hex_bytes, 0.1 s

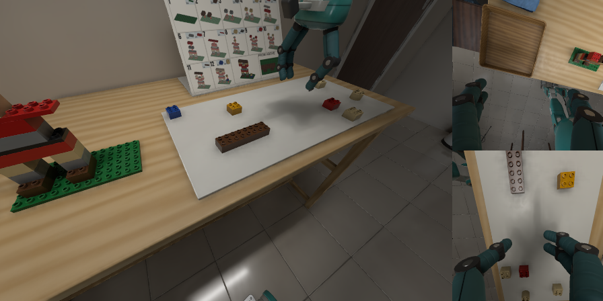R 162 127 351, 0 100 0, -47 0 88, 51, tips 0 -34 145, 12 34 146, -12 34 147. L -521 -123 -72, 0 100 0, 78 0 63, 126, tips 0 75 145, 12 -74 147, -12 -74 147. Base. Head -39 46. Camera 1001, 0 72 70, 100 0 0

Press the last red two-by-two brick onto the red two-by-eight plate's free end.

6D77DB8338018057F1989800800800800800800800800800800800800800800800000800800800800800800800800800800800800800800
